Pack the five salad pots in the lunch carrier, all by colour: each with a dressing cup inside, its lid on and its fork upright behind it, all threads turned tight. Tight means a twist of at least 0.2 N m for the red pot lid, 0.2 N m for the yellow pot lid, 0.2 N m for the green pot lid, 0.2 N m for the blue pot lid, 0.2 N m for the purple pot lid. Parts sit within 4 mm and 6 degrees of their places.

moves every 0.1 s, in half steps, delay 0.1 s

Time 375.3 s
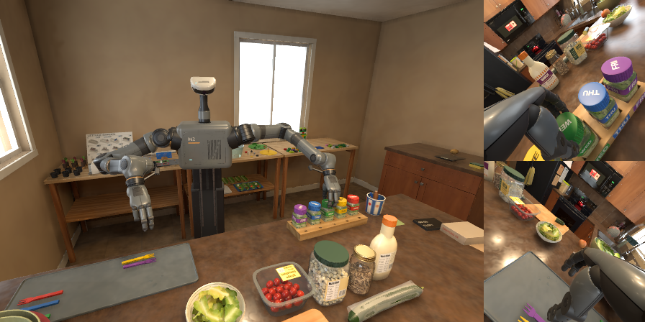C519 R412623442500600500546500411070t517503624i527590625m506590625r487540567e335594523 L613642516499600500491500600050t517490623i526424624m506424624r487460564e566569612

L499500502500548500500m500512497r500500497e500580485
L497502501500574500500r500500497
L498502499500592500500r500500497
L498502499500600500500
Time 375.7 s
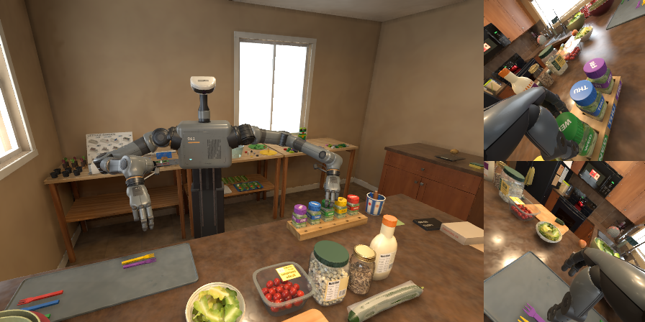C519 R412623442500600500547500411070t517503624i527590625m506590625r487540567e335594523 L612642516500600500530500595049t516490623i526424624m506424624r487460561e567580608

L498502499500602500500r500499497
L498502499500602500500e533490408
L500502500500600500500e530482404
L500504500500600500500t502477497r500499499
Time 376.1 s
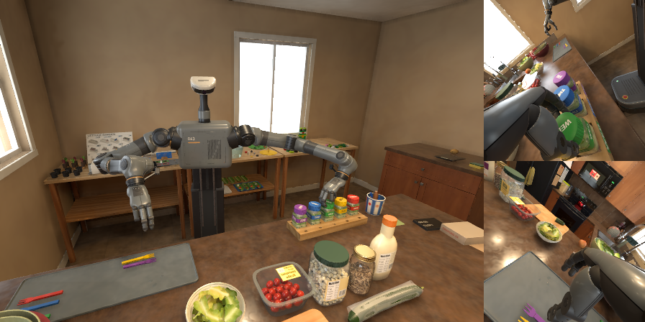C519 R412623442500600500547500412070t517503624i527590625m506590625r487540567e335594523 L612642517500600500591500542049t516490623i526425624m506424624r487459558e577580585

R498500499 L499504497500600500500e516490414
L498504495501602498500e512472423
L500504496501602498500e507462436
L499504497500600500500e505466450
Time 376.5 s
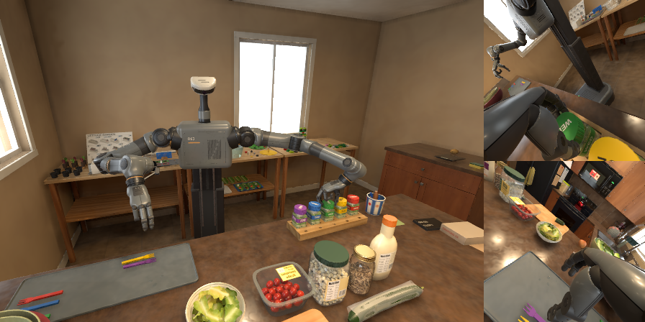C519 R412623442500600500547500412070t517503624i527590625m506590625r487540567e335594523 L613641517501600501598500478049t518491623i526425624m506425624r487458557e579577572

L499504497500596500500e502476468
L499506497501584498500e501478481
L499506497501564498500t499477497r500499499
R502502501 L500506500500536500500
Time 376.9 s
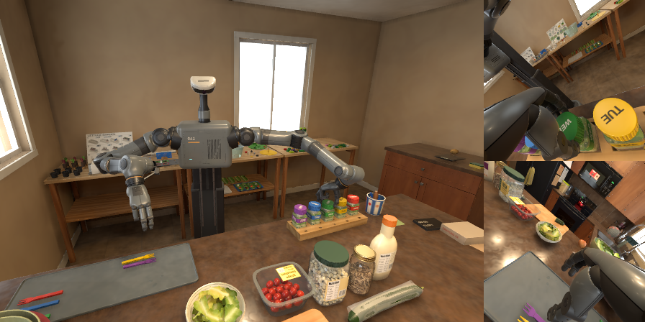C519 R412623442500600500547500411070t517503624i527590625m506590625r487540567e335593523 L613641517500600501564501424049t518490623i526424624m506425624r487458557e580571565

hold
L499506497
R501500498 L499506497499500497500
hold
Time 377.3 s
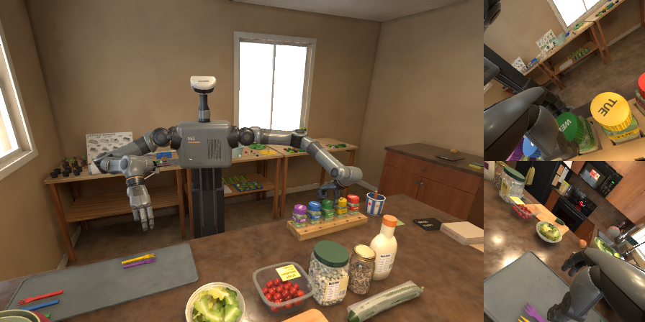C519 R412623442500600500546500411070t517503624i527590625m506590625r487540567e335593523 L613641517500600501556501417049t517490623i526424624m506425624r486457556e580570565

hold
Lt500483498i500508499m500508498
L499502497t500494500i500503500m500503500
L499494497t500501500i500499500m500499500
L499488497498498499500t500501500i500499500m500499500
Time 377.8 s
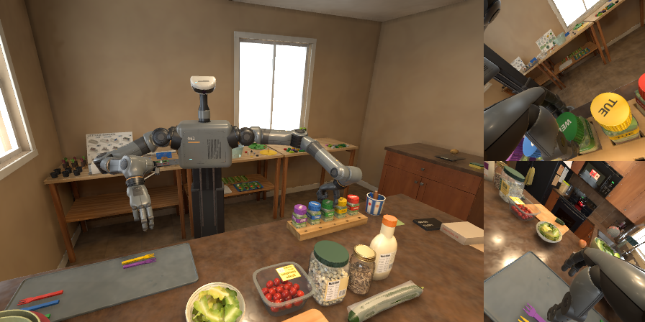C519 R412623442500600500546500411070t517503624i527590625m506590625r487540567e335594523 L613641517500600501556501417051t517491623i526424625m506424625r486457556e580570565

L499482497498480499500t500502500i500498500m500498500
L500482500500460500500t500502500i500498500m500498500
L499490502500440500500t500505500i501493500m500493500r500501502
L499498502500424500500t500507500i501488500m500488500r500501505
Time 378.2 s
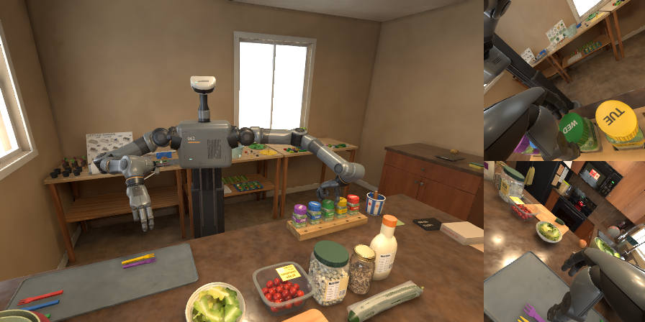C519 R412623442500600500546500411070t517503624i527590625m506590625r487540567e335594523 L613638516501600501572500430056t517494623i526421625m506421625r486457556e580568565

Re498500499 L501500503499418502500t500504500r500501506e500478515
L501498503499420502500t500499500i501494500r500501505
L500502500500430500500t500498500i500499500r500501505
L499510502500446500500r500501504
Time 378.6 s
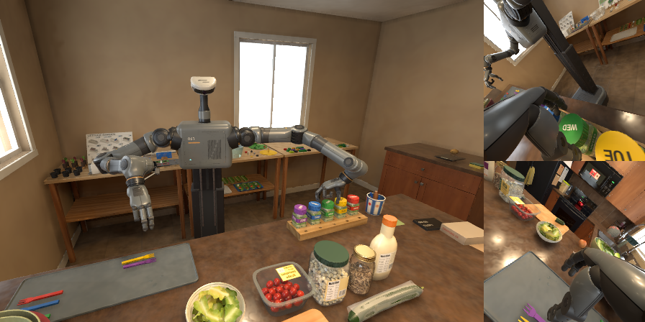C519 R412623442500600500546500411070t517503624i527590625m506590625r487540567e335593523 L613638517500600501599500488071t517497623i528410625m506410625r487459563e580563569

L499516502500472500500r500501503
L500520500
L500518496r500500501
hold
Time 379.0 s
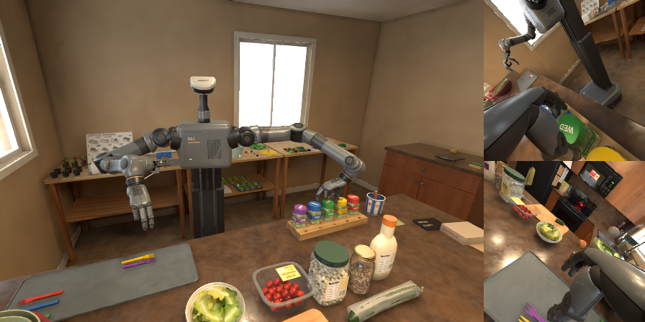C519 R412623442500600500547499412070t517503624i527590625m506590625r487540567e335593523 L613640518499600500600501500070t517497623i527410625m506411624r487460566e580563570

R500502496 L499516493501500498500
hold
Lm500498501
L499514493
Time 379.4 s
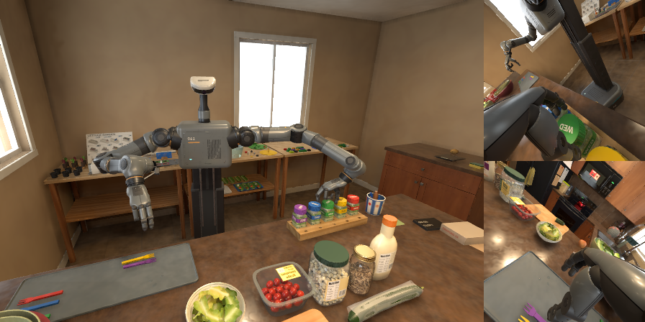C519 R412623442500600500547499412070t517503624i527590625m506590625r487540567e335593523 L613640518498600500600502500070t517497623i527410625m506411624r487460566e580564570

Lt500499500i500501500m500499501
L500520494
L500524494501500492500
L500528494m500500501
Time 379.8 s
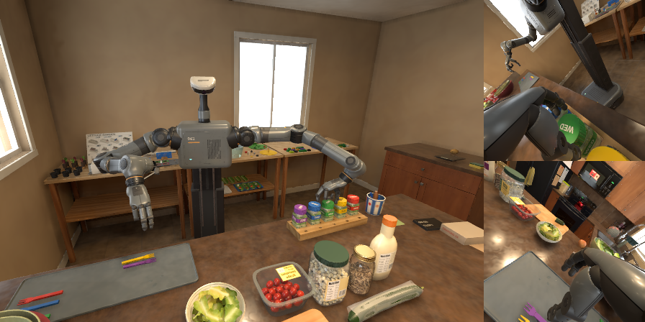C519 R412623442500600500547499412070t517503624i527590625m506590625r487540567e335593523 L613640517498600499600502500069t517496623i527411625m506411624r487460566e580564570

L500530494502498490500
L499532491m500499501
hold
L501532492
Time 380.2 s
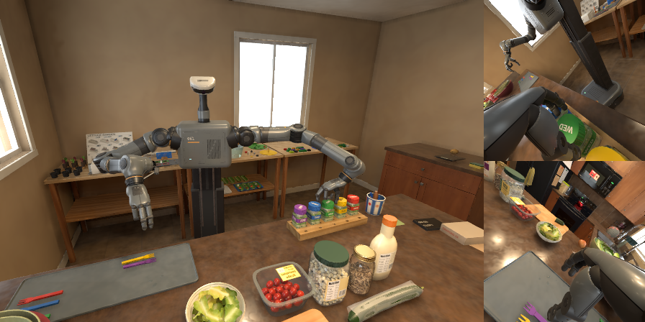C519 R411623442501600499547499412070t517503624i527590625m506590625r487540567e335593523 L613640518499600499600501500068t517496623i527411625m506412624r487460566e580564570

hold
Lm500498502
R505502493 L501534492
L502538490507500488500
L502542490
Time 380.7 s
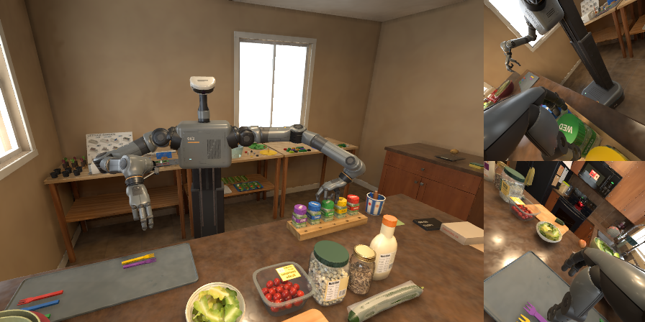C519 R411623442501600499547499411070t517503624i527590625m506590625r487540567e335593523 L613640518498600498600502500068t517496623i527411625m506412624r487460566e580565570

L503546493508498486500
L505506493502500501500
hold
Lm500499501
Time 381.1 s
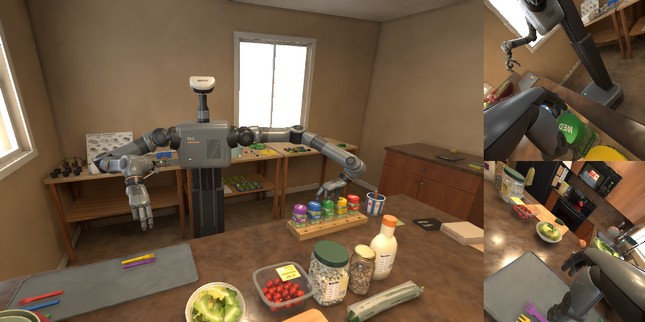C519 R411623442501600500546499411070t517503624i527590625m506590625r487540567e335594523 L613640517494600499600506499069t517496623i527411625m506411626r487460566e580567569

L501506498501500492500
R497500501 L497504501
hold
Lm500498500
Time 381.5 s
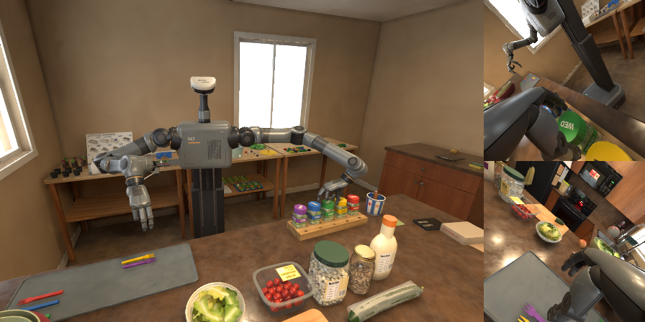C519 R411623442500600500546500411070t517503624i527590625m506590625r487540567e335593523 L614640517496600499600504500068t517496623i527411625m506412626r487460566e580566569

Li500499500m500497500
L499500502m500496499
L497492501
L496486505501500492500
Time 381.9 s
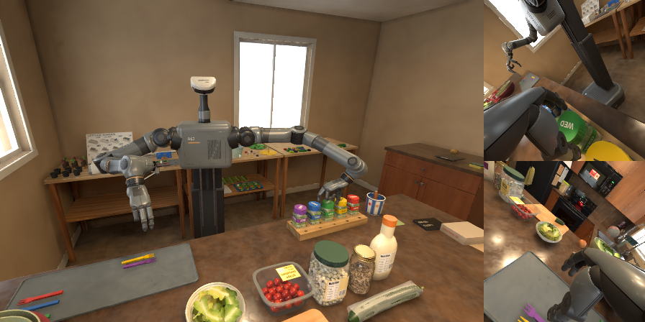C519 R412623442500600500546500411070t517503624i527590625m506590625r487540567e335593523 L614640517497600499600503500069t517496623i527410625m506410626r487460566e580565569

L493482506503498488500
L493488506501480492500m500501500
R497500501 L496496500501460498500m500502500
L500500500500464500500
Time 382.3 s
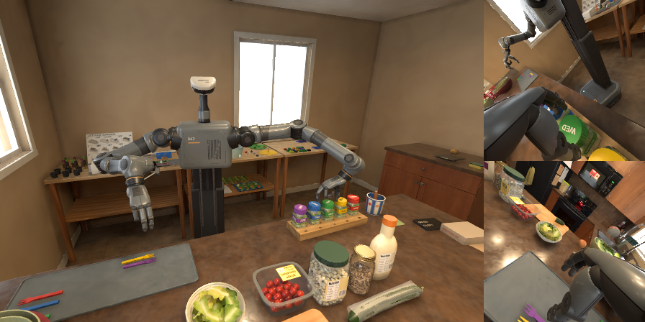C519 R412623441500600500546500411070t517503624i527590625m506590625r487540567e335593523 L613637518503600501600497506070t517496623i527410625m506408625r487460567e579557571

L500502500500478500500
L500502500497486501500
R500502500 L500500500497488501500
L500498500500490500500
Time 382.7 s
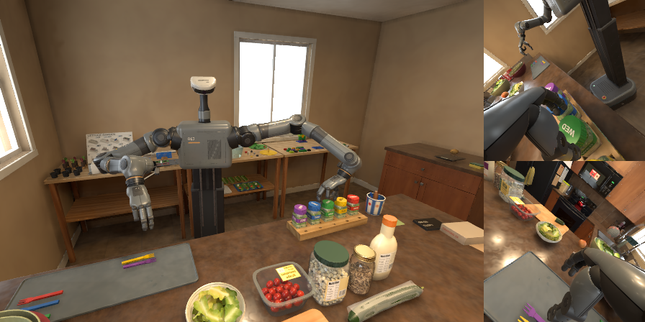C519 R412623442500600500547500411070t517503624i527590625m506590625r487540567e335593523 L613637518502600501597497526069t517496623i527410625m506410625r487460566e578551571

L500498500500490500500
L500502500500488500500
L500502500500488500500
L500500500500488500500
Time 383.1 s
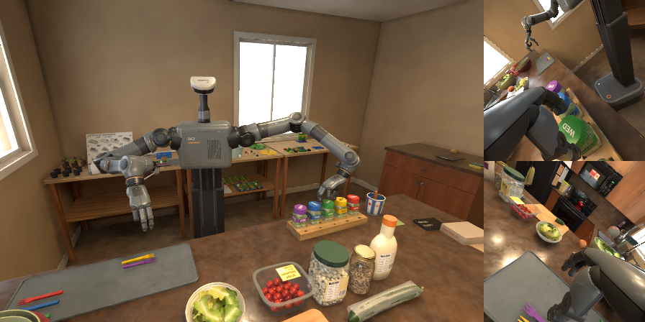C519 R412623442500600500547500411070t517503624i527590625m506590625r487540567e335593523 L613637517502600501594497535069t517496623i527410625m506410625r487460567e577547570

L499500502500488500500
L500498500500490500500
L500498500500490500500
L500500500500488500500
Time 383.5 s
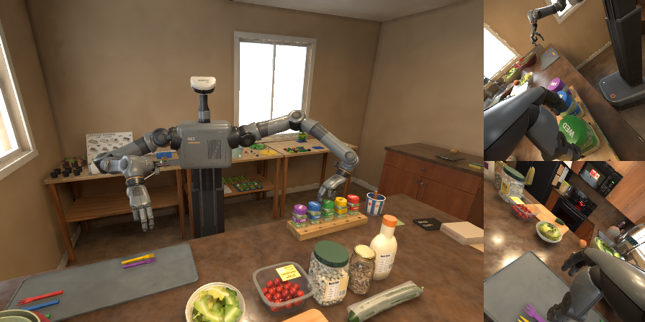C519 R412623442500600500547500411070t517503624i527590625m506590625r487540567e335593523 L613637517502600501591497541069t517496623i527410625m506410625r487460567e576545569

L498502499500488500500
Re500500500 L499500497498490499500e501496513
L498500499498490499500
L496494498499482502500
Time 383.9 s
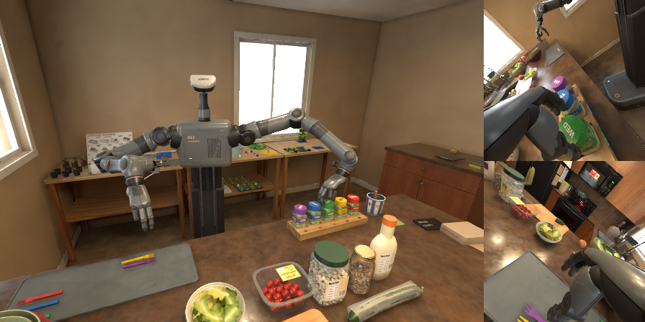C519 R412623442500600500547500411070t517503624i527590625m506590625r487540567e335593523 L613638517503600501587497548069t517496623i527410625m506410625r487460566e576543569

L499488497500472500500
L497500501500470500500
L499500502498470499500
L500500500500470500500
